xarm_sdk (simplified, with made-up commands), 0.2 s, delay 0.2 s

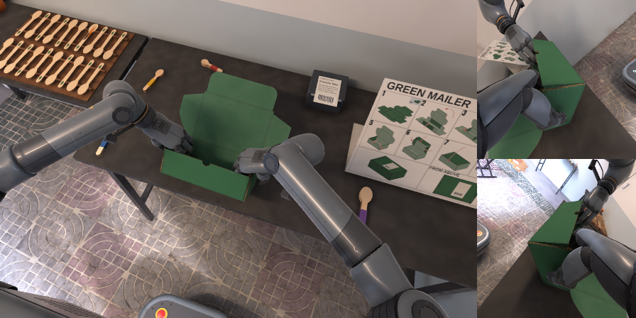R 557 -106 884, 5 0 -100, 0 100 0, 26, tips 17 25 124, 25 68 125, 6 68 125, -14 68 121. L 564 126 881, 7 -1 -100, 1 100 -1, 26, tips 17 -25 124, 25 -68 125, 6 -68 124, -14 -68 121. Base. Camera 210 -183 1659, 45 15 -88, 32 -95 0
right.set_servo_cartesian([557.2, -106.4, 883.9, -179.8, 2.7, 180.0])
right.set_gripper_position(232)
right.move_thumb(16.9, 25.3, 123.7)
right.move_index(25.4, 68.0, 124.7)
right.move_middle(5.6, 68.1, 124.6)
right.move_ring(-14.5, 68.0, 121.1)
left.set_servo_cartesian([564.0, 126.3, 881.0, -179.6, 3.8, 179.6])
left.set_gripper_position(232)
left.move_thumb(16.8, -25.4, 123.6)
left.move_index(25.5, -68.5, 124.7)
left.move_middle(5.6, -67.7, 124.1)
left.move_ring(-14.5, -68.2, 121.1)
base.move(0.0, 0.0, 0.0)

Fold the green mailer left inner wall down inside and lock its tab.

right.set_servo_cartesian([550.4, -118.3, 883.3, -179.8, 2.5, 179.5])
right.set_gripper_position(228)
right.move_thumb(16.7, 24.9, 123.9)
right.move_index(25.5, 66.1, 124.3)
right.move_middle(5.6, 67.5, 124.6)
right.move_ring(-14.2, 68.2, 121.1)
left.set_servo_cartesian([561.1, 135.7, 880.0, -180.0, 4.0, 179.0])
left.set_gripper_position(219)
left.move_thumb(16.7, -25.0, 123.6)
left.move_index(25.5, -65.6, 123.8)
left.move_middle(5.6, -67.1, 124.0)
left.move_ring(-14.1, -68.0, 121.3)
